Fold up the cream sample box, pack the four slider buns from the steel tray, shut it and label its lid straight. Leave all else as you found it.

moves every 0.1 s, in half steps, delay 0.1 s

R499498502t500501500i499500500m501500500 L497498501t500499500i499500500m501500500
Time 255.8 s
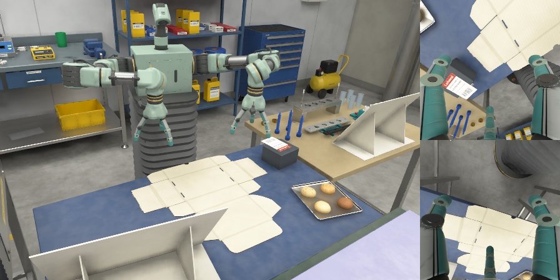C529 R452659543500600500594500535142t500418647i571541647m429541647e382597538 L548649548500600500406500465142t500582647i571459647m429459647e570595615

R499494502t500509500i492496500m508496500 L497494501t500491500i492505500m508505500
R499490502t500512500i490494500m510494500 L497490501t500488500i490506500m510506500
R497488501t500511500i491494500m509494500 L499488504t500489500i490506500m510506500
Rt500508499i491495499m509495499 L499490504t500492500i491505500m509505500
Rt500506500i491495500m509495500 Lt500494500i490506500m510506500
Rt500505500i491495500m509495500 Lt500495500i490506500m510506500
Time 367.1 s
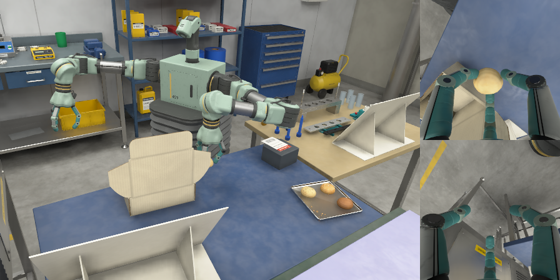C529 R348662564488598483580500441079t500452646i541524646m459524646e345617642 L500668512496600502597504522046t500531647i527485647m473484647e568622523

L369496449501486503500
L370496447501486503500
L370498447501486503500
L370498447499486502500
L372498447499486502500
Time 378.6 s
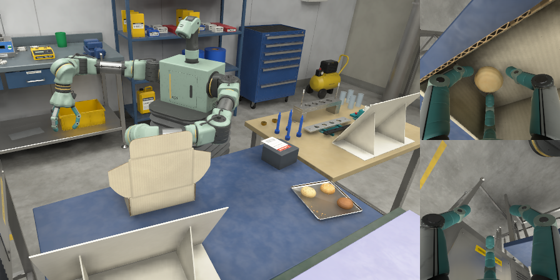C529 R348662564488598483580500441079t500452646i541524646m459524646e345617642 L444690489492600503591506542067t500541647i536479647m463479647e513633515

L503430503
L505398504
L513386506
L540402519
L574430531501498498500
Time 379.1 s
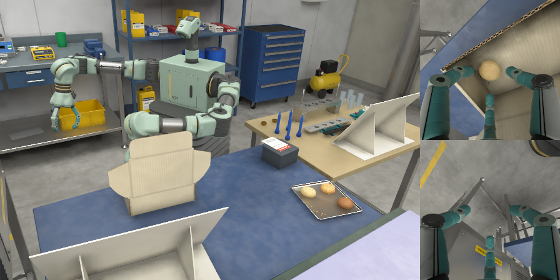C529 R348662564488598483580500441079t500452646i541524646m459524646e345617642 L444674489492600502591506542067t500541647i536479647m464479647e515623515

L611462547501496498500
L633482556501496498500
L647494560501496498500
L650498563501494498500
L650498563
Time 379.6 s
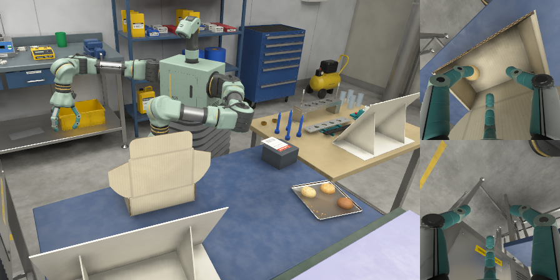C529 R348662564488598483580500441079t500452646i541524646m459524646e345617642 L467668499493600502590506544067t500541647i536479647m464479647e541622515

L649498565501494496500
L649500565
L650500563501496496500
L650500555501496496500
L653500546501494496500
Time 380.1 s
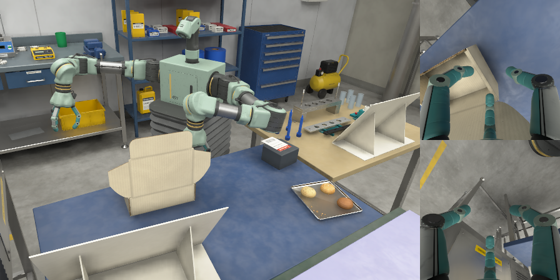C529 R348662564488598483580500441079t500452646i541524646m459524646e345617642 L496668511494600501588504547067t500541647i536479647m464479647e570624524

L654500525
L656500505501494498500
L658502491499496497500
L658502484499496496500
L658502482499496496500
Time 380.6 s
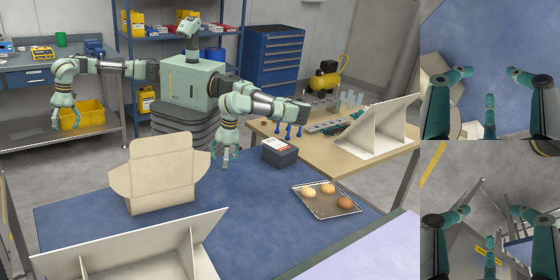C529 R348662564488598483580500441079t500452646i541524646m459524646e345617642 L528668514496600501587503550067t500541647i536479647m464479647e595624543

L659502480499494496500
L659502480
L659502480499494497500
L659502480499496497500
L659500480499496496500
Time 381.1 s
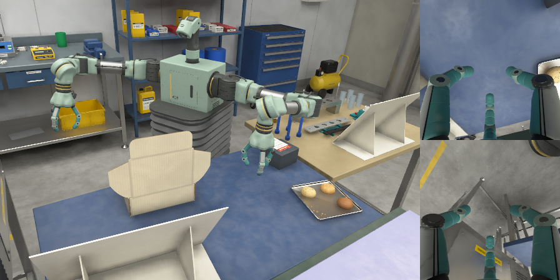C529 R348662564488598483580500441079t500452646i541524646m459524646e345617642 L559669509497600501585502553067t500541647i536479647m464479647e609624562

L659500480499496496500e528500553
L659500480499494496500e520500544
L655504481e515500534
L645510484499496496500e509496524
L610534490e507500517
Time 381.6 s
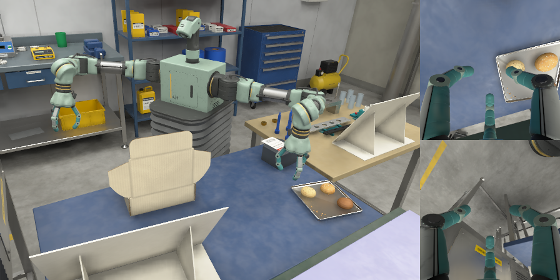C529 R348662564488598483580500441079t500452646i541524646m459524646e345617642 L588670505498600500583501555067t500541647i536479647m464479647e613624570

L571554495499498497500e505506510
L534550498e503510505
hold
hold
L499500502
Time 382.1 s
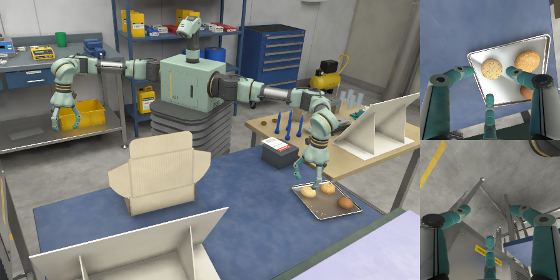C529 R349662564488598483580500441079t500452646i541524646m459524646e345617642 L603678503499600500583500556067t500541647i536479647m464479647e614625573

hold
hold
hold
hold
hold
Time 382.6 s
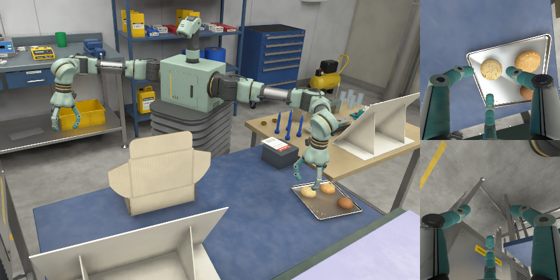C529 R349662564488598483580500441079t500452646i541524646m459524646e345617642 L603679503499600500582500557067t500541647i536479647m464479647e614625573

hold
hold
hold
hold
hold
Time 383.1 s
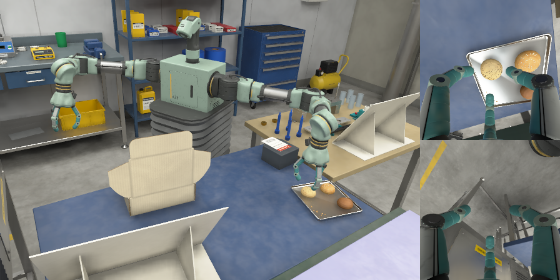C529 R349662564488598483580500441079t500452646i541524646m459524646e345617642 L603679503500600500583500556067t500541647i536479647m464479647e614625573

hold
L499514502
L497532501
L497544503
L497546503
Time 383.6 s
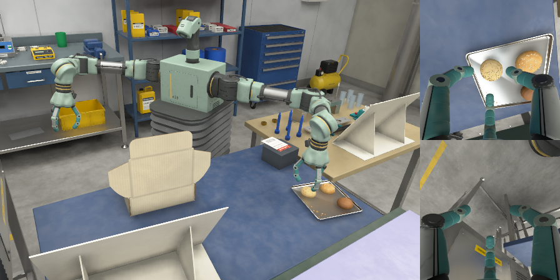C529 R348662564488598483580500441079t500452646i541524646m459524646e345617642 L603682503500600500583500557067t500541647i536479647m464479647e614625573

L497544503
L499540502
L499528502
hold
hold
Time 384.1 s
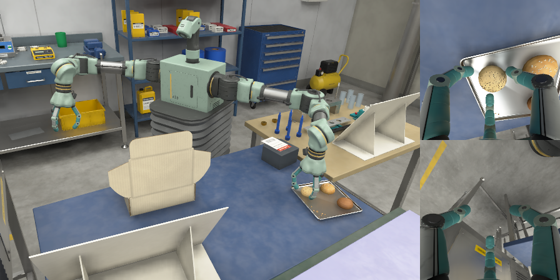C529 R349662564488598483580500441079t500452646i541524646m459524646e345617642 L603690503500600500582500557067t500541647i536479647m464479647e614626573

hold
hold
Lt500497500i497501500m503502500
hold
Lt500497500i497501500
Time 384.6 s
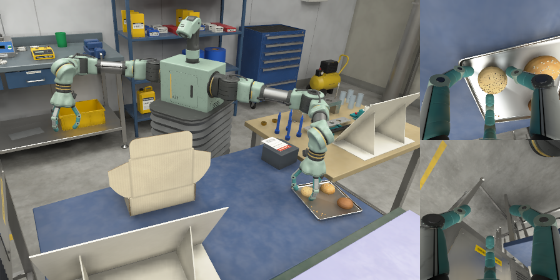C529 R349662564488598483580500441079t500452646i541524646m459524646e345617642 L603691503500600500582500557064t500540647i535480647m466480647e614626573

Lt500497500i498502500m503502500
Li498502500
Li498502500
hold
hold
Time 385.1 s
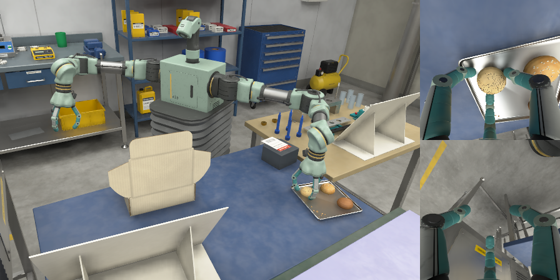C529 R349662564488598483580500441079t500452646i541524646m459524646e345617642 L603691503500600500582500557057t500536647i532482647m469482647e614626573

hold
Lt500498500i498501500m502501500
hold
Lt500498500
hold
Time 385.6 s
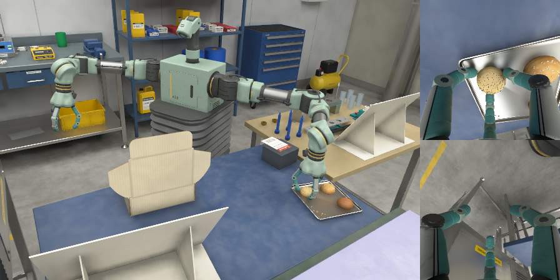C529 R349662564488598483580500441079t500452646i541524646m459524646e345617642 L603691503500600500582500557053t500535647i530483647m470482647e614626573

hold
hold
hold
hold
hold
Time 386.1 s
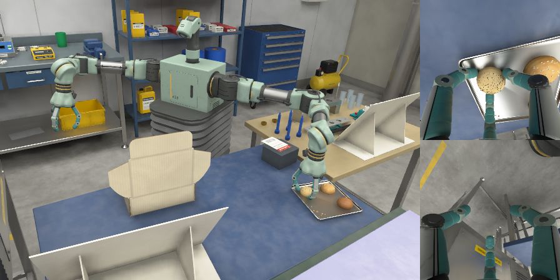C529 R349662564488598483580500441079t500452646i541524646m459524646e345617642 L603691503500600500582500557053t500534647i530483647m470483647e614626573

Lt500498500i498501500m502501500
hold
hold
hold
hold
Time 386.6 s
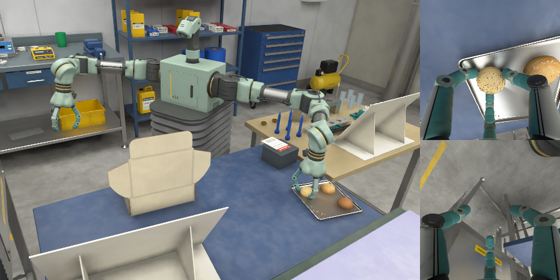C529 R349662564488598483580500441079t500452646i541524646m459524646e345617642 L603691503500600500582500557050t500533647i528484647m472483647e614626573

hold
hold
hold
hold
L499490504
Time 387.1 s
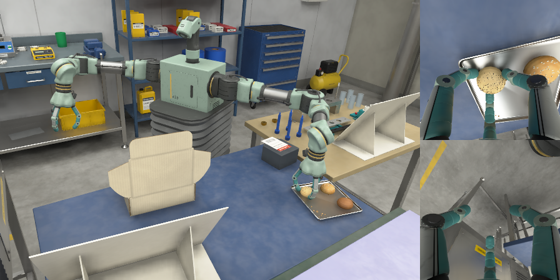C529 R349662564488598483580500441079t500452646i541524646m459524646e345617642 L603691503500600500582500557049t500533647i528484647m472483647e614626573

L499480504
L499470504
L499460502
L499446502
L499438502
